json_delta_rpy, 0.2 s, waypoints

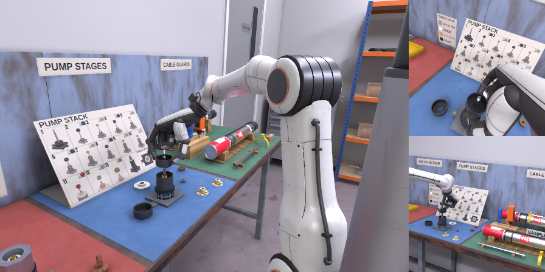R 605 -14 945, -15 32 -93, 91 41 -1, 34, tips 22 29 163, 22 104 165, 9 64 89, -14 61 79, -31 59 72. Camera -103 382 1281, 75 -60 -30, -62 -79 3

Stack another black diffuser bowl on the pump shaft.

{"arm": {"position": {"x": 0.1, "y": -0.2, "z": -25.2}, "rotation": {"roll": -0.1, "pitch": -0.2, "yaw": -0.1}, "grip": 0.14, "thumb": {"thumb_x": 0.4, "thumb_y": 4.8, "thumb_z": -1.1}, "index": {"index_x": 0.6, "index_y": -4.5, "index_z": -1.0}, "middle": {"middle_x": 0.0, "middle_y": -0.6, "middle_z": 0.3}, "ring": {"ring_x": -0.6, "ring_y": -0.3, "ring_z": 0.0}, "little": {"little_x": 0.7, "little_y": -0.2, "little_z": 0.6}}}
